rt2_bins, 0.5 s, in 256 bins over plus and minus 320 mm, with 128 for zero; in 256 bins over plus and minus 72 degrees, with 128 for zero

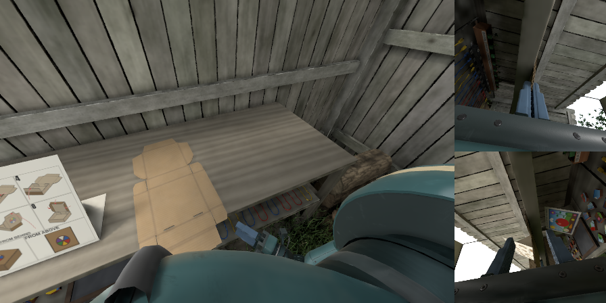R 296 -161 818, 84 55 0, 1 -1 -100, 55. L 331 137 822, 88 -48 0, -1 0 100, 2. Base. Camera 105 -33 1408, 67 -29 -69, -39 -92 0

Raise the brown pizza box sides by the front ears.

0 128 128 128 128 128 128 128 127 125 128 128 128 122 252 128 128 128
